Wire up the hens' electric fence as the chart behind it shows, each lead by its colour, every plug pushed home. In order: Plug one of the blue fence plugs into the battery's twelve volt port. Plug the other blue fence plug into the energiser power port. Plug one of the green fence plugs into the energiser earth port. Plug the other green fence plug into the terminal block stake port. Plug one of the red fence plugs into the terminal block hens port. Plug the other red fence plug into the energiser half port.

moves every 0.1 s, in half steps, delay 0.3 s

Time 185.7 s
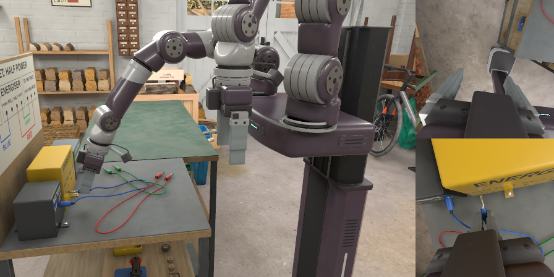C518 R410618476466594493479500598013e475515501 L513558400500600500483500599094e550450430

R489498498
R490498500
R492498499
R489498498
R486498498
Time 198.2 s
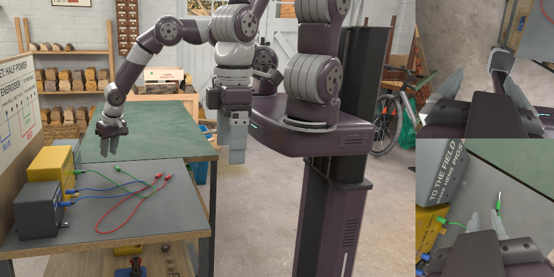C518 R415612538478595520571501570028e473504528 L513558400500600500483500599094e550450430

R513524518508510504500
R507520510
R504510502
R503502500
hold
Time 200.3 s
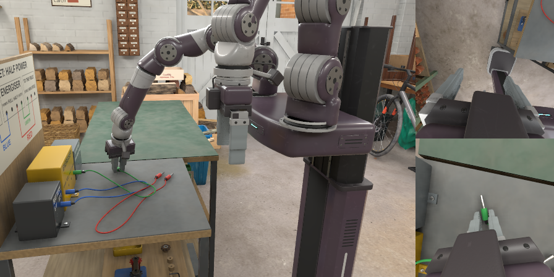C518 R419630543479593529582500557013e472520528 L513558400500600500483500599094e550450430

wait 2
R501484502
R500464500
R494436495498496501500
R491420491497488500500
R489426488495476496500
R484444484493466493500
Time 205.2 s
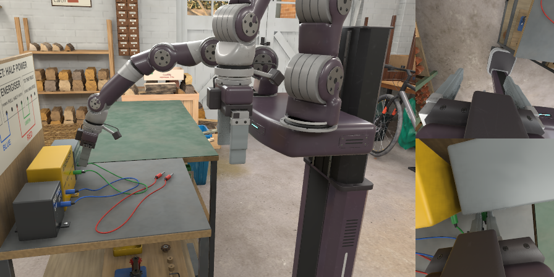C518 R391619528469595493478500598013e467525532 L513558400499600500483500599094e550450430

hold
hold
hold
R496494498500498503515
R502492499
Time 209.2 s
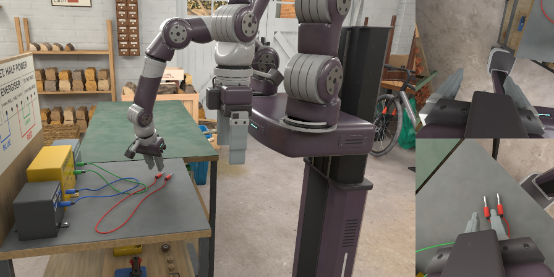C518 R458624528516592536592500461028e478507514 L513558400499600500483500599094e550450430

R503516500
R500510500
hold
R503500500
R503500500500500500472
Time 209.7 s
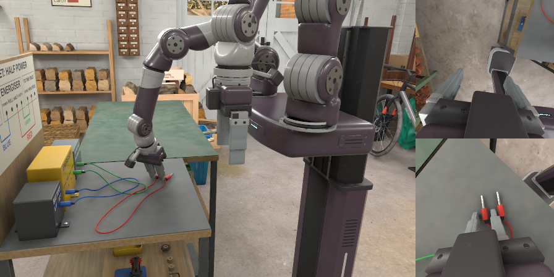C518 R459630528516592536591500459028e477513514 L513558400499600500483500599094e550450430

hold
hold
hold
hold
hold
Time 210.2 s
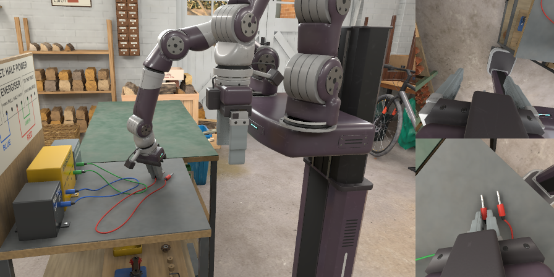C518 R459630528516592536591500459013e477513513 L513558400500600500483500599094e550450430

R501482502
R495462503500498500500
R479436508498490501500
R460422513494478502500
R442430519487462502500
R432450521482446503500
R429468520481438501500
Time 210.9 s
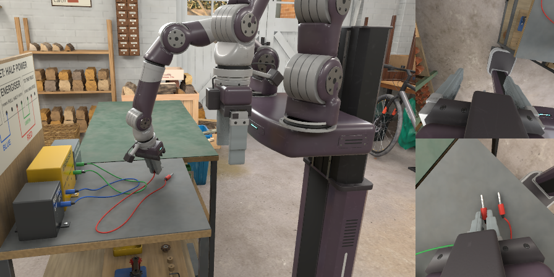C518 R454618529512593535595500467013e479503516 L513558400500600500483500599094e550450430

R432480518483434500500
R439488518486436500500
R445492516487440499500
R450496516489440498500
R451500514493440497500
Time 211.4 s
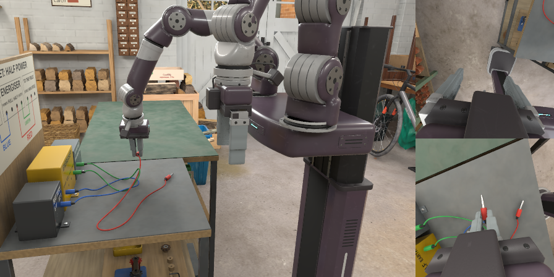C518 R436610534496597522597499523013e478496525 L513558400500600500483500599094e550450430

R451502514496438498500
R451504514496434498500
R453506513497432500500
R456508514498432501500
R458508513500430503500
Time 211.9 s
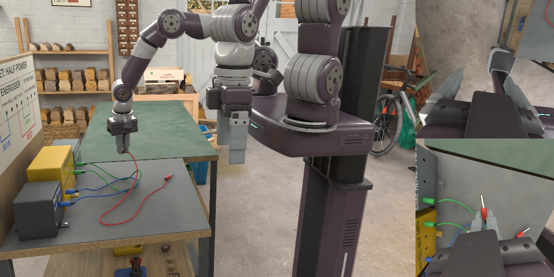C518 R423610537490599513574499568013e473500531 L513558400499600500483500599094e550450430

R462510512500430503500
R462512509500430507500
R464514508501434512500
R466516507501444519500
R468516503497454524500
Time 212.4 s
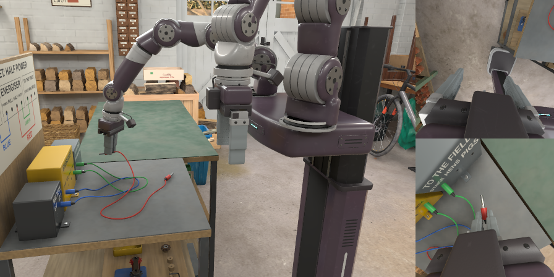C518 R411613541484599503518500598013e470508537 L513558400499600500483500599094e550450430

R468516500496472525500
R471514501496490522500
R477510499497500517500
R482504495
R487500495500500503500
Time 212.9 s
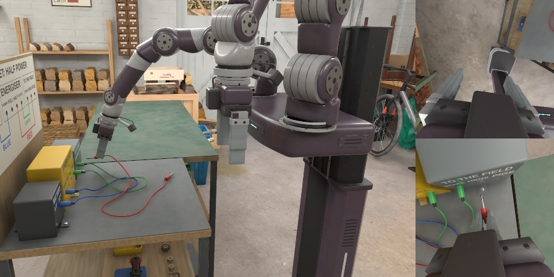C518 R402617542467594493478500598013e470514541 L513558400499600500483500599094e550450430

R493498497
hold
R500498500
hold
hold
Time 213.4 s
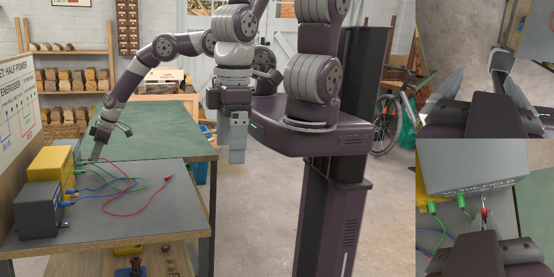C518 R398619541462592492478500598013e469517541 L513558400500600500483500599094e550450430

hold
hold
hold
R502496499
hold
R502498499
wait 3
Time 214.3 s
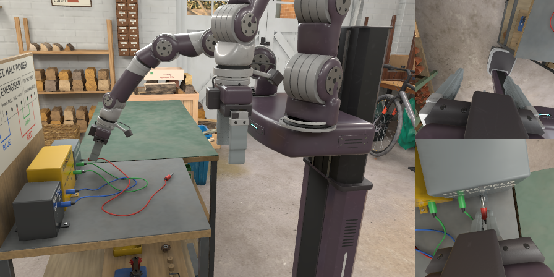C518 R397619541462592492478500598013e469517540 L513558400500600500483500599094e550450430

R498496501
R494496499
R492496499
R492498499
R490498497
R490498497
R490498497
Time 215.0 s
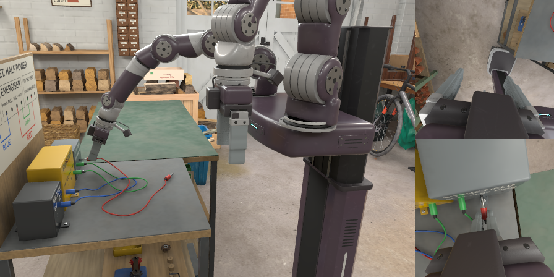C518 R396618541462592492478500598013e469518540 L513558400500600500483500599094e550450430

R490498497
R489498498
R486498498
R485498496
R488498496
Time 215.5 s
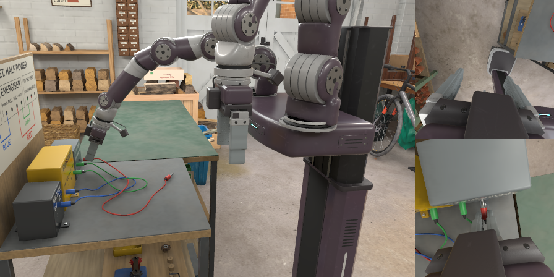C518 R393618540462592492478500598013e468521540 L513558400499600500483500599094e550450430

R485496496
R482496495
R478496496500500503500
R474496494501500502500
R477496494501500502500
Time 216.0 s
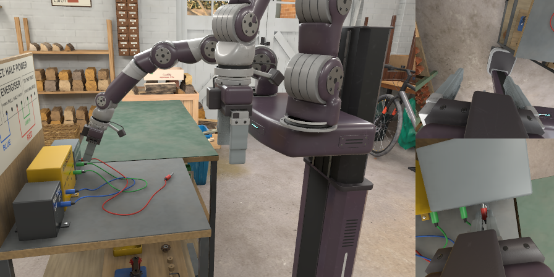C518 R392618540463593492478500598013e467524539 L513558401499600500483500599094e550450430

R482496495
R489496498500500503500
R493496497500500503500
R494496499
hold
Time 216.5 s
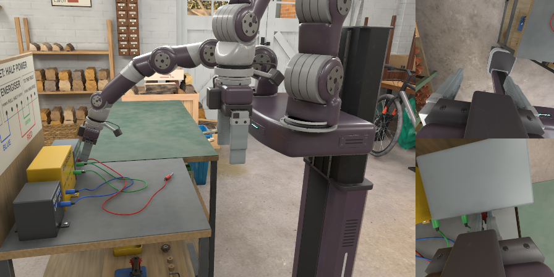C518 R389619539465593493479500598013e467528539 L513558401499600499483500599094e550450430

hold
R499496498500500503515
R502494499
R512490499
R519480499500500500500
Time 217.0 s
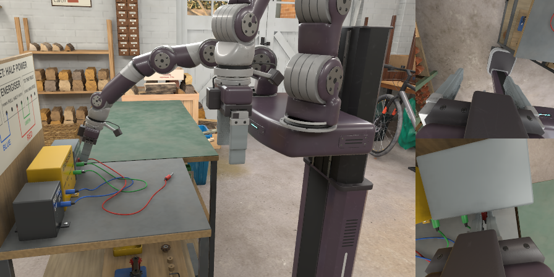C518 R389618539464593492479500598028e467526539 L513558400500600500483500598094e550450430

R538472495500504497500
R556470493501510494500
R565474491502522489500
R568482489502536482500
R568488489501546480500
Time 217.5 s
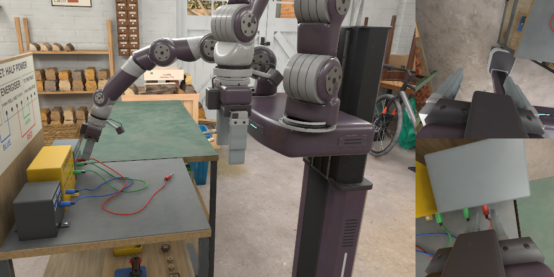C518 R396613538465594494482500598028e469514538 L513558400500600499483500598094e550450430

R570490488498552480500
R571492487497560482500
R573494486497564485500
R571496487498566490500
R567496487498564494500
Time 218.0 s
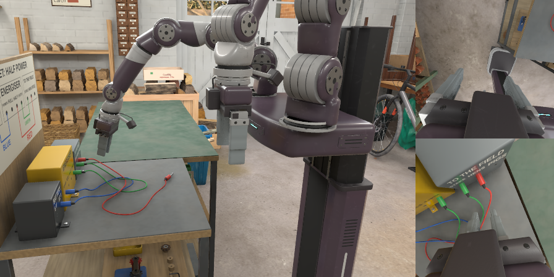C518 R412610536479598503519501598028e472502533 L513558400500600500483500599094e550450430

R564498487499564496500
R564500487499564498500
R562502488499564498500
R561502486502562499500
R560502488503560500500
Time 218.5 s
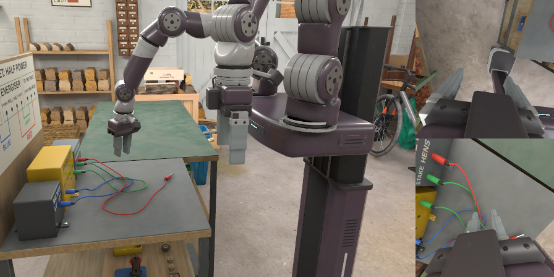C518 R430610532489599510571501570028e477496528 L513558400500600500483500599094e550450430

R558504489503558500500
R558506489506558501500
R558506489508558501500
R562508488512562499500
R570512488513562498500
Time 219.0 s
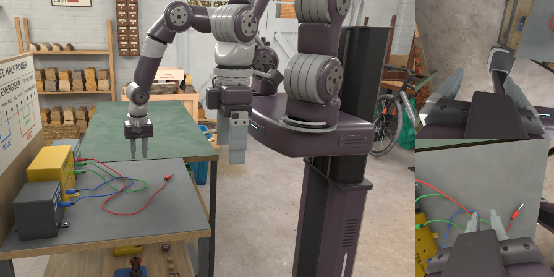C518 R445611529496599516598501521028e481493523 L513558400500600500483500599094e550450430

R568520489515552497500
R561524489517538496500
R543524495512522496500
R522520497506508498500
R512514499
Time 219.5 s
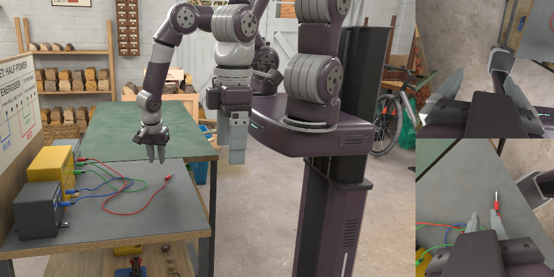C518 R464616525509596528594501467028e484497515 L513558400500600500483500599094e550450430

hold
hold
hold
hold
hold
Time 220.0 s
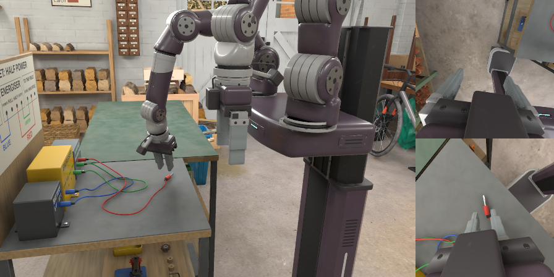C518 R467619524511595530593501464028e484500513 L513558400500600500483500599094e550450430

R498498501
hold
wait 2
R504510502
R506522501500498497500
R506532501
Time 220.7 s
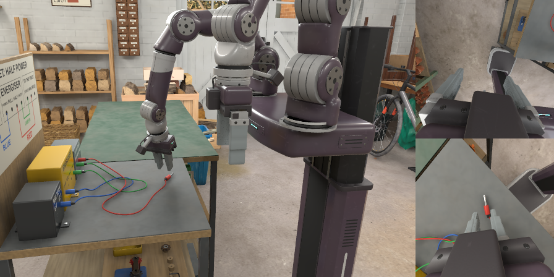C518 R466619524511595530593501464028e484500514 L513558400500600500483500599094e550450430

R504536499
R503532500
R504524502
R504516502
R501510502
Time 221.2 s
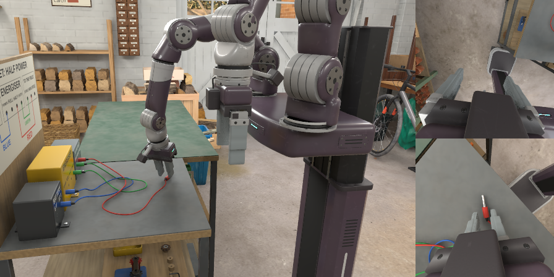C518 R467628524512594531594500465028e482508513 L513558400500600500483500599094e550450430

hold
hold
hold
R503500500499500498473
hold
R503500500
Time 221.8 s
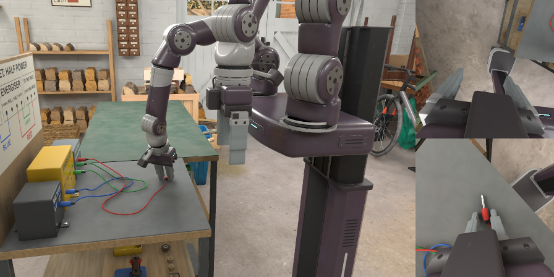C518 R467630524512594531594500465028e481510513 L513558400500600500483500599094e550450430

hold
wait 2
R501484502
R497466500500498500500
R483440493497492500500
R466424487496482501500
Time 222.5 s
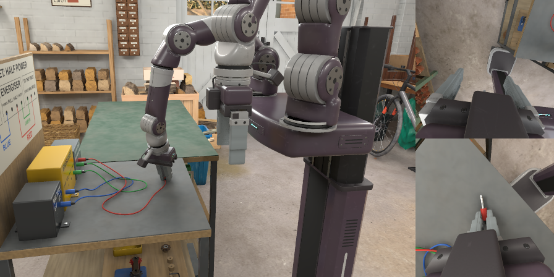C518 R467630524512594530594499465013e482509513 L513558400500600500483500599094e550450430

R447430481491466501500
R434448475487450502500
R430466473484440501500
R433478474484438499500
R437486476486438498500
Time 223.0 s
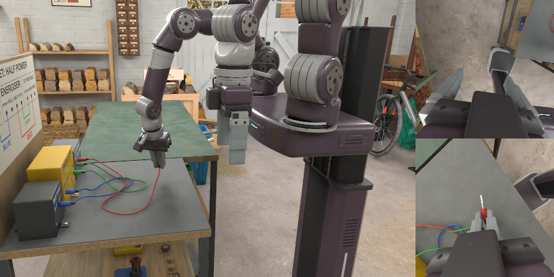C518 R458614521506596527599499484013e484496514 L513558400500600500483500599094e550450430

R442492477487438499500
R445496477490438500500
R448498478492436499500
R449502480494434499500
R447504481497430500500
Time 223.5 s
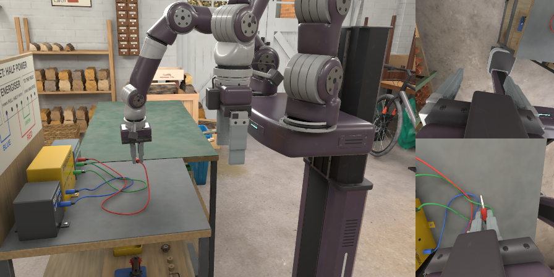C518 R439610513494599514589499546013e481495515 L513558400499600500483500599094e550450430

R449506480497428500500
R452508480498428501500
R456510482500428503500
R459512483498428504500
R460516484499428508500
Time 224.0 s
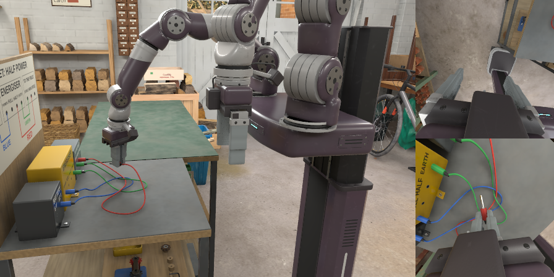C518 R427611508490599507549499587013e476502515 L513558400499600500483500599094e550450430

R458518485499432516500
R458522485499450523500
R458522485497470527500
R466518490495486521500
R477508494
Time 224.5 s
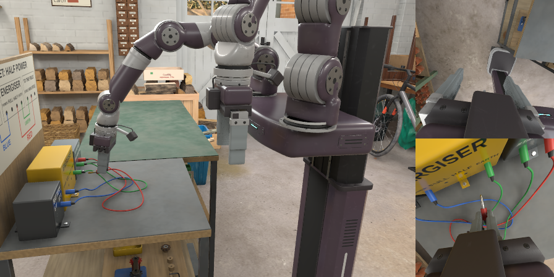C518 R414616503478597497484500599013e473509515 L513558400499600500483500599094e550450430

R486502498
R492500499500500503500
hold
hold
hold
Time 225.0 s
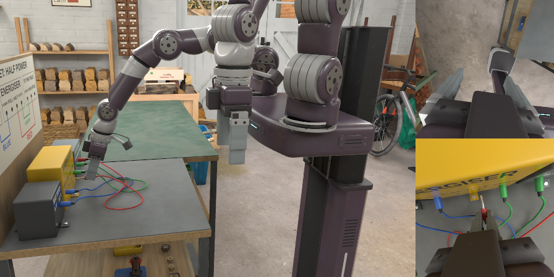C518 R407619501470595493478500598013e472514515 L513558400500600500483500599094e550450430

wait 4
R500496500
R496494498
R493494497502500499500
R490496497
R492498499
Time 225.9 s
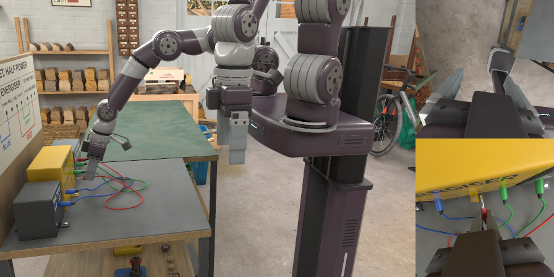C518 R406619500469595493478500598013e472514515 L513558400500600500483500599094e550450430

R492498499
R489496498
R490498500
R490498500
R492498499
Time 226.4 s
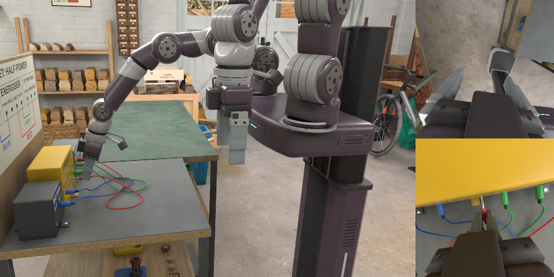C518 R404618500470595494478500598013e471517515 L513558400500600500483500599094e550450430

R489498498
R486498498
R483498497
R483498497
R483498497500502503500
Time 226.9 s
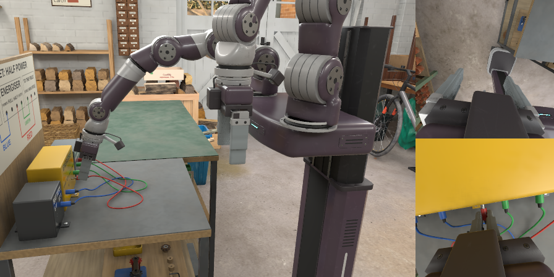C518 R401618499471595494478500598013e470519515 L513558400499600500483500599094e550450430

R481496497
R478496496501500502500
R475496496
R474496494500500503500
hold
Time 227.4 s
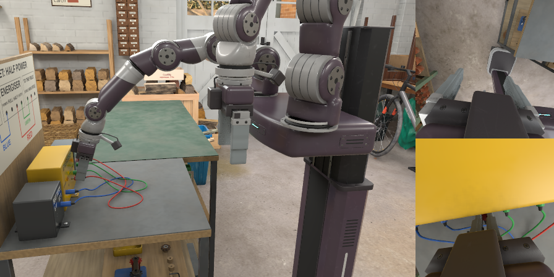C518 R400619499472596495479499598013e470523514 L514558400499600500483500599094e550450430

R492496499500500503500
R497496500
hold
hold
hold
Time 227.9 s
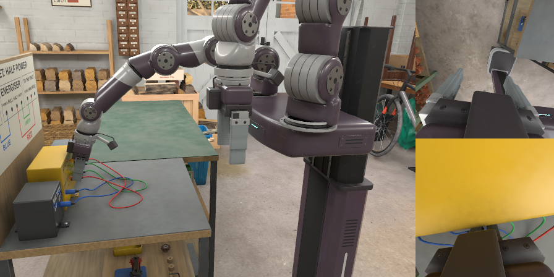C518 R398619498473596495479499598013e469524514 L513558400499600500483500599094e550450430

R500496500498500501515
R503494500
R507486503
R515478504
R523458506
R540444509500500497540
